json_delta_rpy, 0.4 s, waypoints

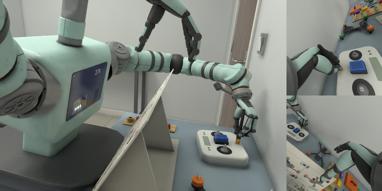R 358 -112 357, -8 0 -100, 100 0 -8, 81, tips 13 -10 103, 18 89 104, 3 90 105. L 570 184 76, -19 -20 -96, -64 77 -3, 7, tips 14 -29 104, 21 -47 105, 5 -49 104. Base. Camera 428 -504 402, -25 91 -32, 96 28 4

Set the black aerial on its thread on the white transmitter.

{"right": {"position": {"x": 0.1, "y": 0.1, "z": 0.0}}, "left": {"position": {"x": -0.6, "y": -1.0, "z": -0.7}, "rotation": {"roll": -0.2, "pitch": 0.0, "yaw": -10.6}, "grip": 0.00, "thumb": {"thumb_x": 1.5, "thumb_y": -8.7, "thumb_z": -3.0}, "index": {"index_x": -2.5, "index_y": 8.2, "index_z": -3.1}, "middle": {"middle_x": 0.9, "middle_y": 1.6, "middle_z": -0.9}}}
